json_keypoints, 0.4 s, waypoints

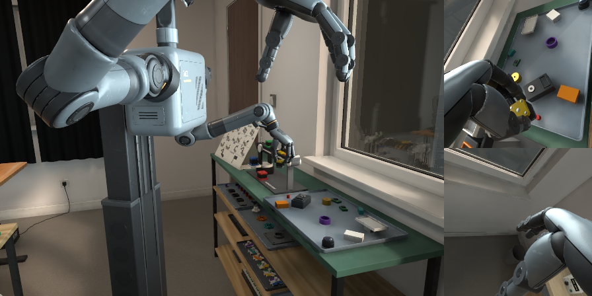R 456 -441 523, 0 0 -100, 98 -18 0, 96, tips 17 -13 122, 29 106 123, 6 107 125, -18 107 121. L 370 372 178, -10 4 -99, -96 26 10, 22, tips 16 -27 123, 25 -65 125, 6 -65 125, -13 -40 59. Base. Camera 465 -928 515, -25 94 -21, 97 26 -2
{"right": {"points": [455.3, -441.4, 643.2, 398.7, -430.7, 523.0, 512.8, -451.4, 523.4], "thumb": [16.9, -12.7, 121.9], "index": [29.1, 106.0, 123.5], "middle": [5.6, 107.0, 124.6], "ring": [-18.0, 106.8, 121.1]}, "left": {"points": [381.2, 368.3, 296.9, 349.5, 377.9, 179.7, 389.6, 367.1, 175.4], "thumb": [16.0, -26.6, 123.3], "index": [25.1, -64.7, 125.0], "middle": [5.6, -65.1, 124.7], "ring": [-13.3, -40.2, 58.8]}, "base": [0.0, 0.0, 0.000]}

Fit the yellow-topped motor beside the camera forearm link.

{"right": {"points": [456.0, -441.3, 643.1, 399.4, -430.6, 522.9, 513.5, -451.3, 523.2], "thumb": [16.8, -12.7, 121.9]}, "left": {"points": [436.4, 422.8, 349.4, 409.4, 423.9, 231.7, 436.6, 423.1, 228.7], "thumb": [20.6, -60.5, 109.7], "index": [23.1, -45.7, 118.1], "middle": [5.6, -49.0, 116.8], "ring": [-13.3, -41.2, 56.8]}}
